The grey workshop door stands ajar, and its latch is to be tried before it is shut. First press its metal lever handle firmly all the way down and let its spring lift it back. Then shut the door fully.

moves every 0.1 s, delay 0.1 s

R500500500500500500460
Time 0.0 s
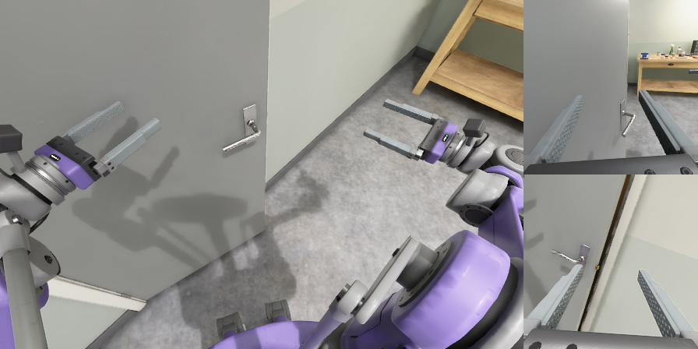C556 R564599354422507562560478577080e542553254 L447575331551507586586495450080e483559198

R495501500499500500460
R488502500499500500460
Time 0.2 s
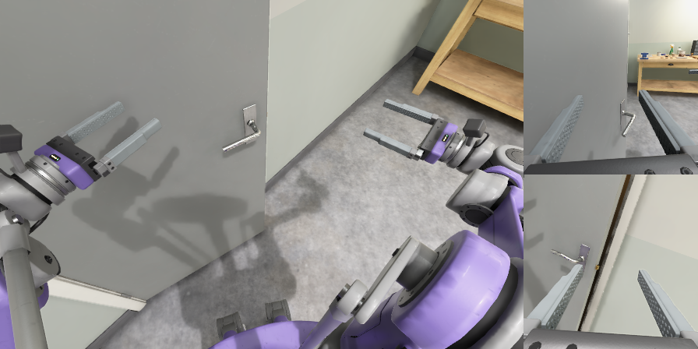C556 R563599354422507562560478577080e541553254 L447575331551507586586495450080e483559198

R474504499497501499500
R458506499495502498460
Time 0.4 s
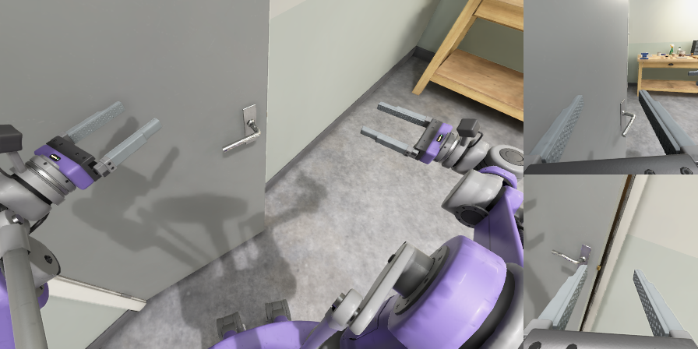C556 R556600354423510563560480577045e538553250 L447575331550507586586495450080e483559198

R448508498494502498460
R447509498494502498463
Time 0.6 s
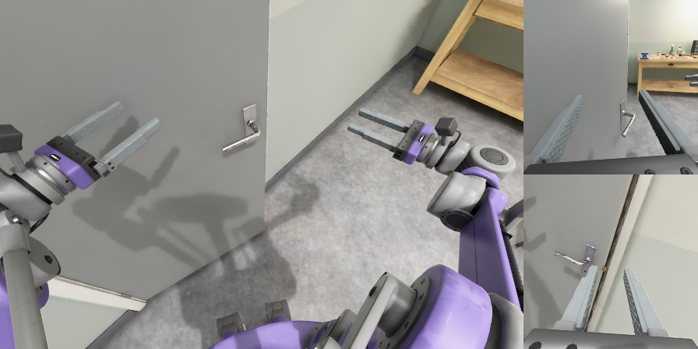C556 R547601353424513563561482577023e533553243 L447575331550507586586495450080e483559198

R448510499493502498500
R448510499493502498500
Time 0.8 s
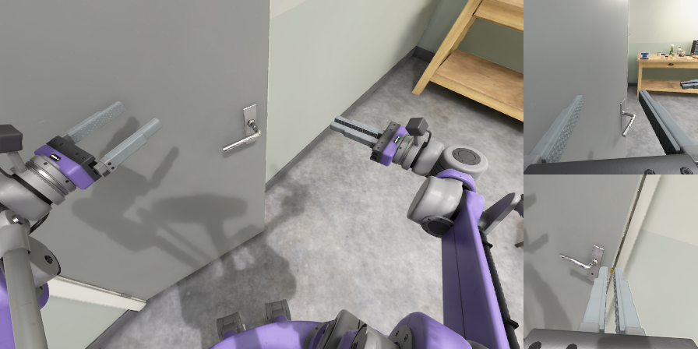C556 R536604353425517563562485577000e530554235 L447575331550507586586495450080e483559198

R447510500494502498500
R447511500494501497500
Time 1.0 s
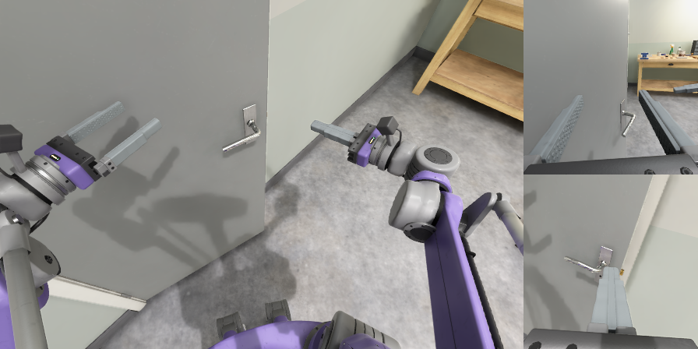C556 R521606353426523564562488577000e530555226 L447575331550507586586495450080e483559198

R448511501493501498500
R448512502493502498500
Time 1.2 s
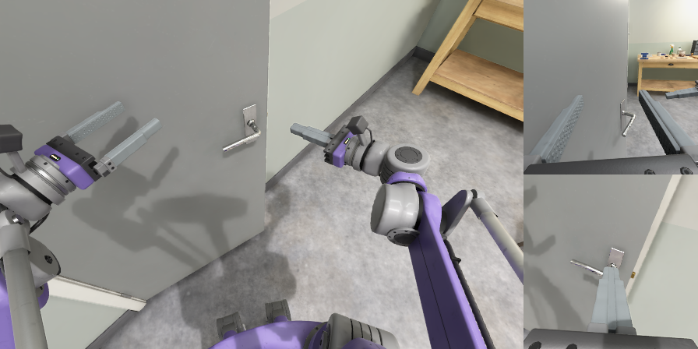C556 R510609353427527563563491577000e533556221 L447575331551507586586495450080e483559198

R448513503494502498500
R448514503494502498500
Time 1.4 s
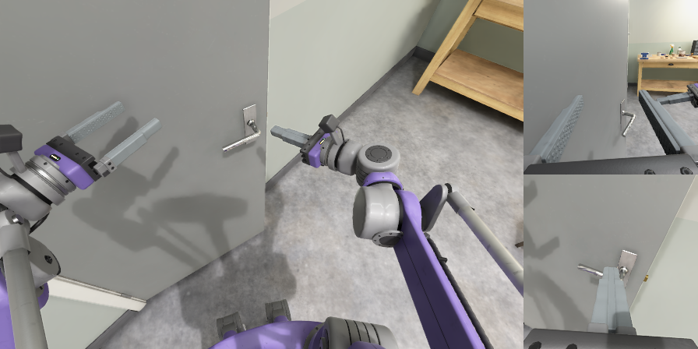C556 R499612354429531563564493577000e539556218 L447575331551507586586495450080e483559198

R449516505493502498500
R450518507493502498500
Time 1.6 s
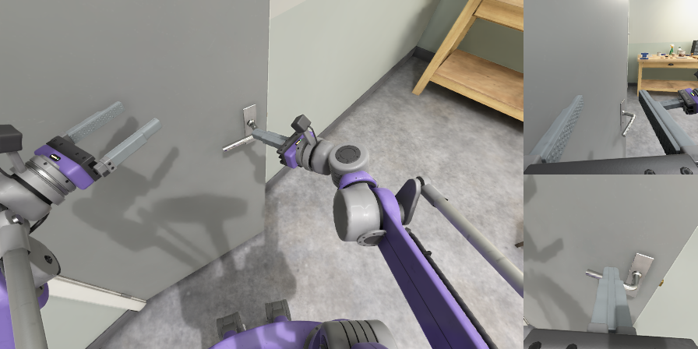C556 R491615354430534562565495576000e545555220 L447575331551507586586495450080e483559198

R454520510494502498500
R462522511495501498500
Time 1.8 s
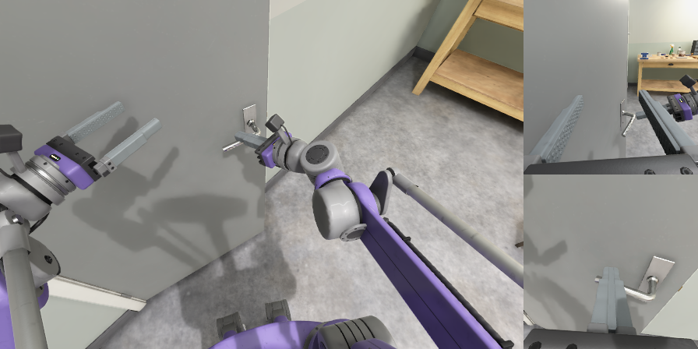C556 R480619356431538562566498575000e548554227 L447575331550507586586495450080e483559198

R473519511496501499500
R485514509497501499500
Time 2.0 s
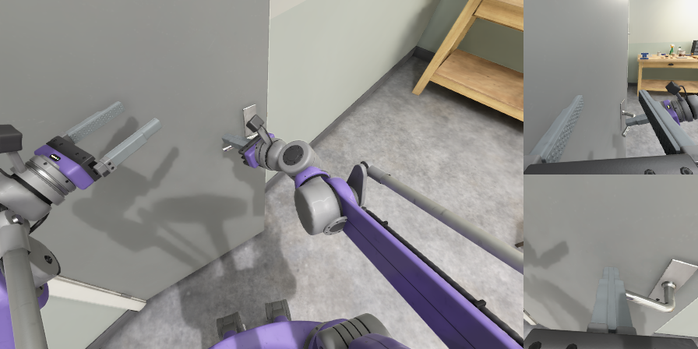C556 R474623359432541561567499575000e548553234 L447575331550507586586495450080e483559198

R494508505
hold
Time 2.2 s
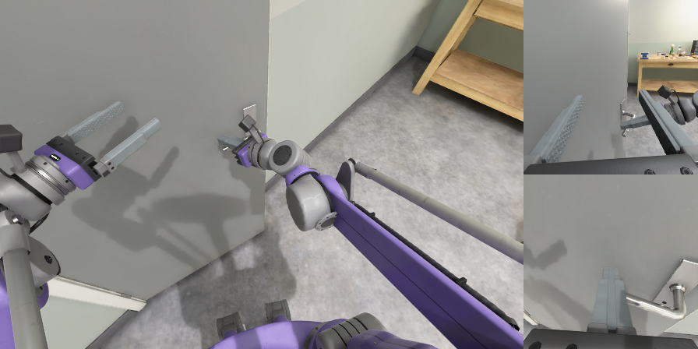C556 R473625360433542561567500574000e548553237 L447575331550507586586495450080e483559198

hold
R500501501
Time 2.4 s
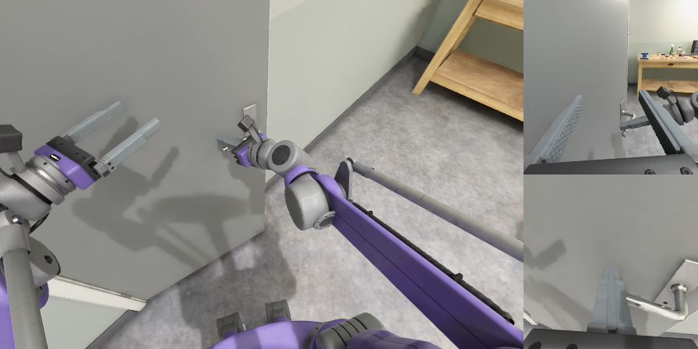C556 R473625360433542561567500574000e547553237 L447575331551507586586495450080e483559198

R499505505
R498511509
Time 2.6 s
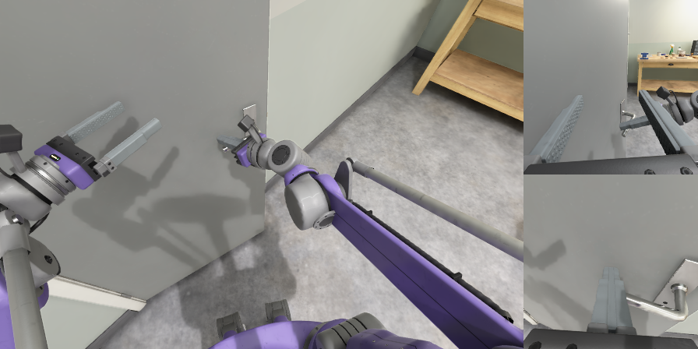C556 R472627361433542561567500574000e547553238 L447575331551507586586495450080e483559198

R497517510
R498521508
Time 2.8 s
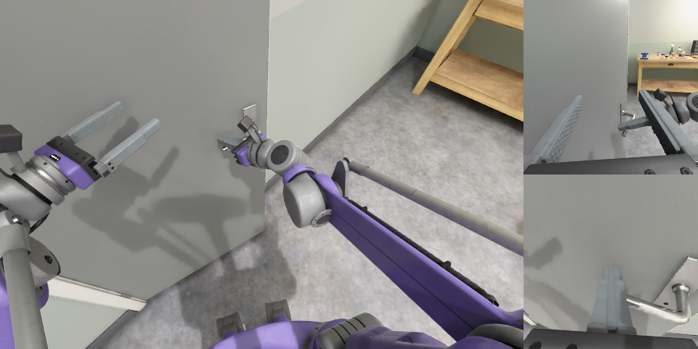C556 R471631363432542561567500574000e545552243 L447575331551507586586495450080e483559198

R500525504
R502527501
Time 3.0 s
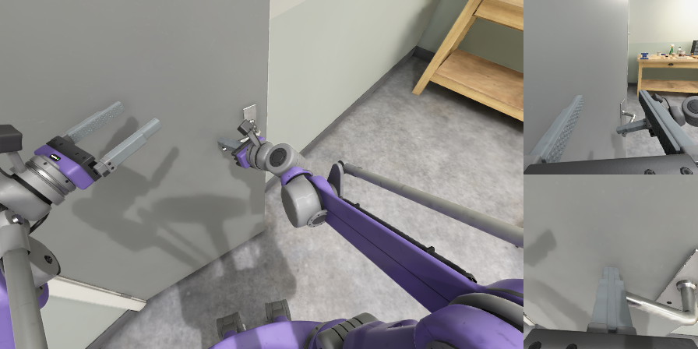C556 R471635364432542561567500574000e543553248 L447575331551507586586495450080e483559198

R506529502
R509529504
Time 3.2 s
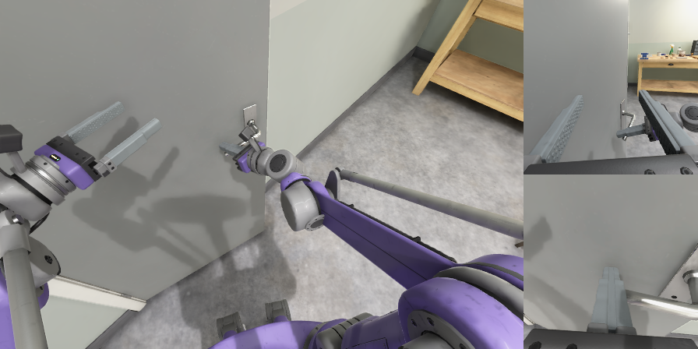C556 R472640364432542561567500574000e542553253 L447575331550507586586495450080e483559198

R511526506
R512522507
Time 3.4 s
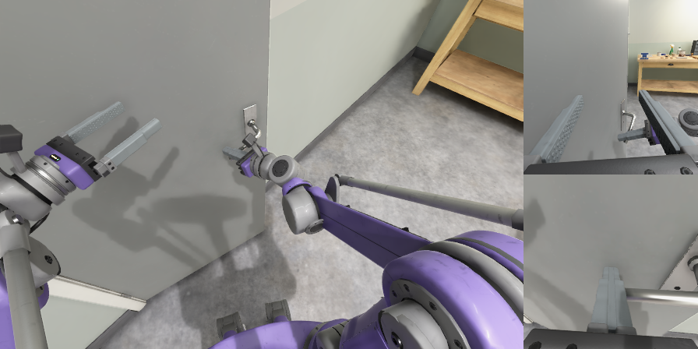C556 R475647366432542561567500574000e540554258 L447575331551507586586495450080e483559199

R512517507
R510512506499500500500
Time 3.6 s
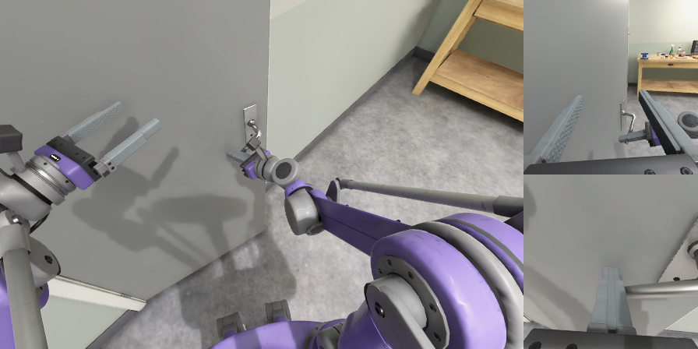C556 R476648367432542561567500575000e540555261 L447575331551507586586495450080e484559199

R509511507
hold
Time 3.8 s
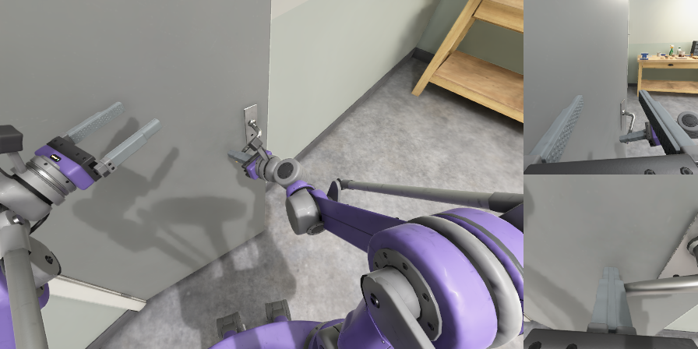C556 R477649367432542561567500575000e540555263 L447575331551507586586495450080e484559200

hold
hold
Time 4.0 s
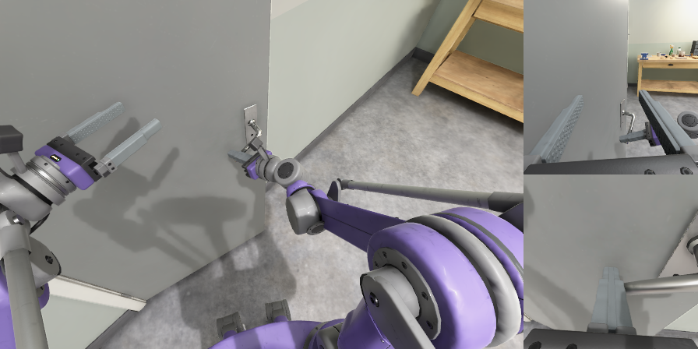C556 R477649367432542560567500575000e540555262 L447575331551507586586495450080e484559199

R502501504
R496492501
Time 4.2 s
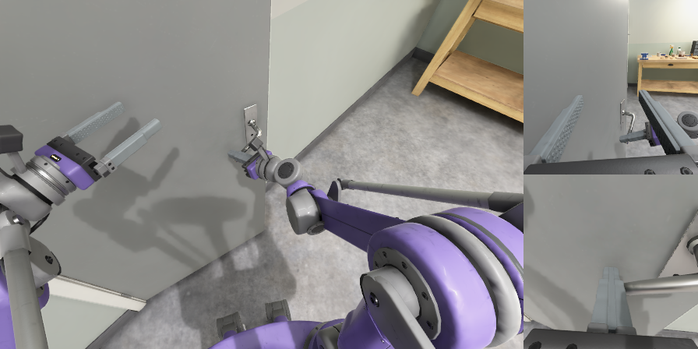C556 R476648366432542560567500575000e539554261 L447575331551507586586495450080e483559198

R490479498
R489469496
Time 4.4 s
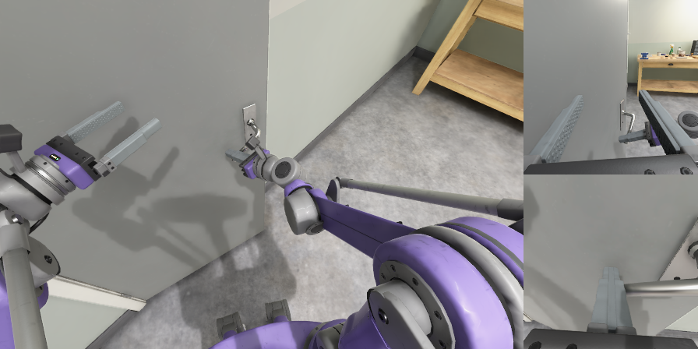C556 R473644365432542560567500574000e540554256 L447575331551507586586495450080e483559198

R494464497
R498466500
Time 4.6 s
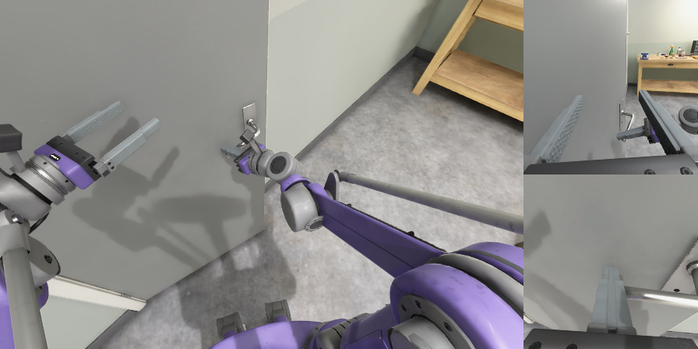C556 R471635364433543560567500574000e543553249 L447575331551507586586495450080e483559198

R500473506
R500482509
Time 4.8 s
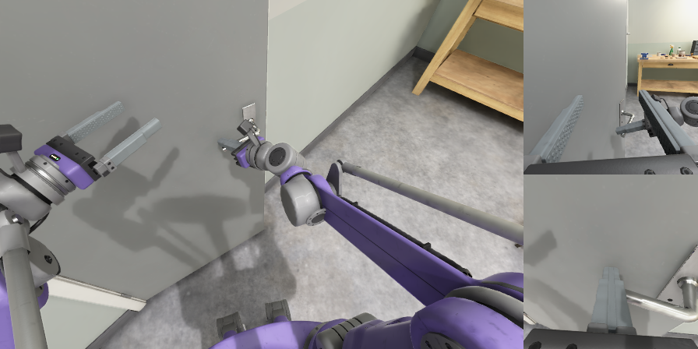C556 R471631365433543560567500574000e544552245 L447575331551507586586495450080e483559198

R499491507
R499497502
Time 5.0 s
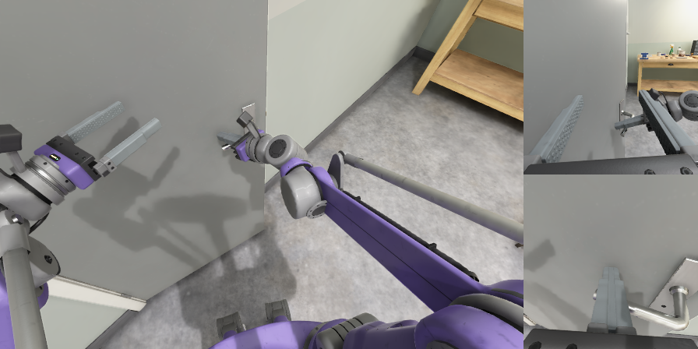C556 R471628367433543560567500574000e544552245 L447575331551507586586495450080e483559198

hold
hold
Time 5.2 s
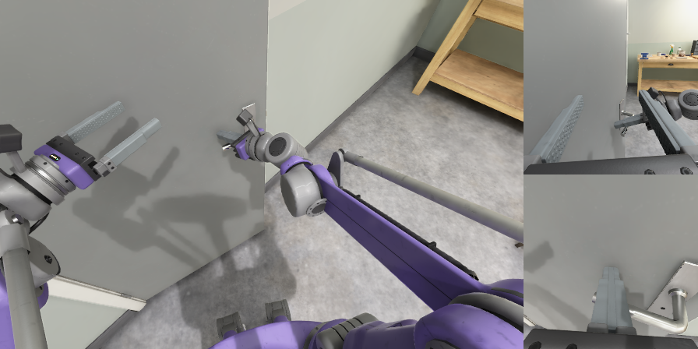C556 R471628367432542560567500574000e544552245 L447575331551507586586495450080e483559198

R497500505
R493500511499500499500
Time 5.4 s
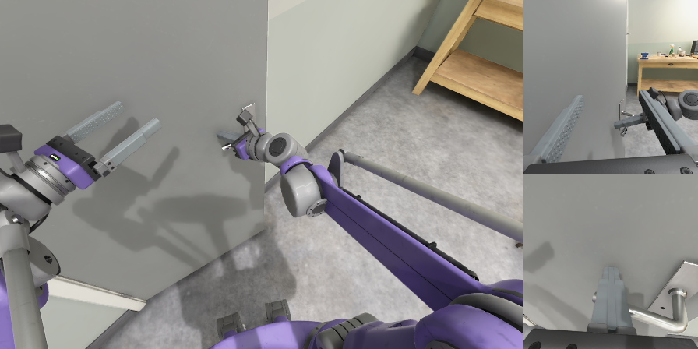C556 R470628368433542560567500574000e544552246 L447575331551507586586495450080e483559198

R490500516
R488500519499500498500
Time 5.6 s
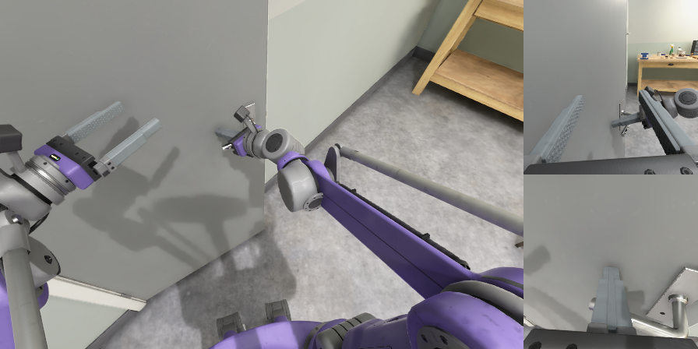C556 R468628372433544560567500575000e543553249 L447575331551507586586495450080e483559198

R484500524499500498500
R481500528498500498500
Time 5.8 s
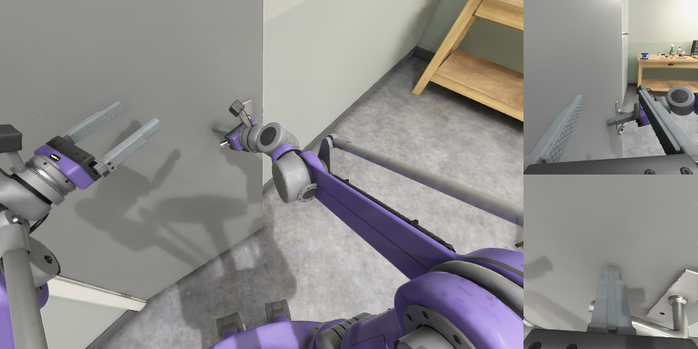C556 R465628375434545560567500575000e541553254 L447575331550507586586495450080e483559198

R478500530498500498500
R477500531498500498500
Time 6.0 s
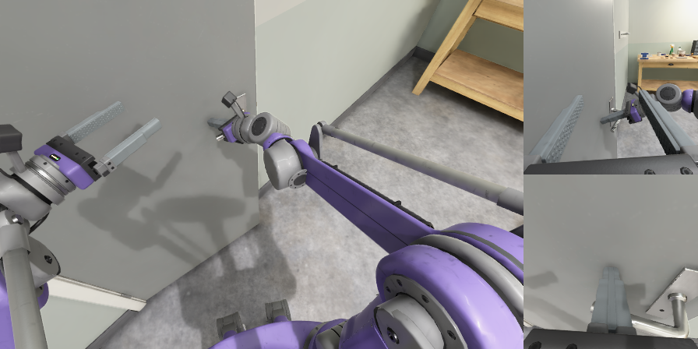C556 R461628382434547559567500575000e538554260 L447575331550507586586495450080e483559198

R477500529498500498500
R478500526498500498500
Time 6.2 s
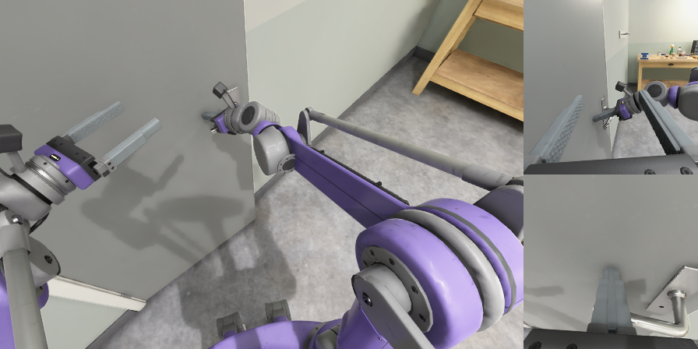C556 R455628389435550558567500575000e536556266 L447575331550507586586495450080e483559198

R479500522498500498500
R482500520
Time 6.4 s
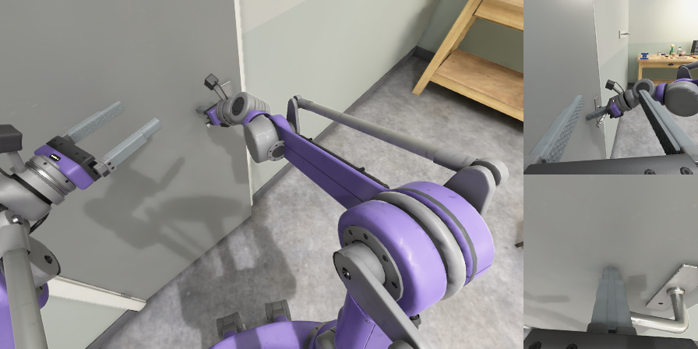C556 R451628393436551557567500575000e533558271 L447575331550507586586495450080e483559198

R484500516499500499500
R486500514499500499500
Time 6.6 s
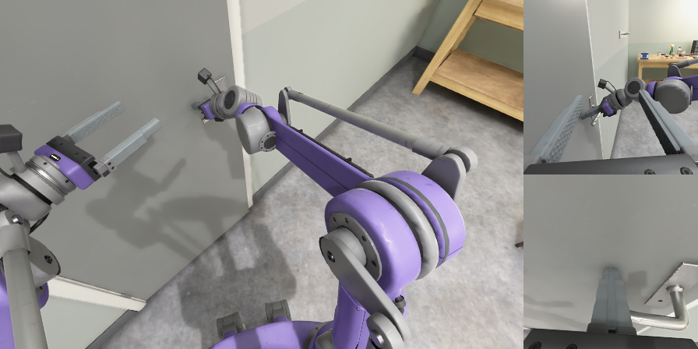C556 R447628397436553556567500575000e531560274 L447575331550507586586495450080e483559198

R487500512
R488500512
